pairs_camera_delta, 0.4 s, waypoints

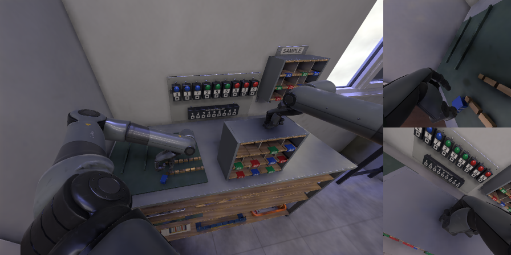R 356 13 581, -3 88 48, -6 -48 88, 0, tips 36 65 99, 25 44 63, 6 40 65, -13 37 59. L -142 218 649, -8 95 31, 100 8 2, 25, tips 17 -18 124, 26 -75 125, 6 -44 75, -13 -41 66. Base. Head 37 38. Camera 645, 0 -79 -61

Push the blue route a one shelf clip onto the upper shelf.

R: position x=+3 y=+22 z=+14 rotation rx=-2.8 ry=+0.4 rz=-0.8 thumb thumb_x=-1 thumb_y=-14 thumb_z=+15 index index_x=+0 index_y=-1 index_z=+0 middle middle_x=+0 middle_y=+0 middle_z=+0 ring ring_x=+0 ring_y=+0 ring_z=+1 | L: position x=+1 y=+4 z=+0 rotation rx=+0.2 ry=-0.6 rz=+0.0 grip=+1 thumb thumb_x=+0 thumb_y=+0 thumb_z=+0 index index_x=+0 index_y=+0 index_z=+0 middle middle_x=+0 middle_y=+0 middle_z=+0 ring ring_x=+0 ring_y=+0 ring_z=+0 | base forward=+0 left=+0 turn_left=+0.0
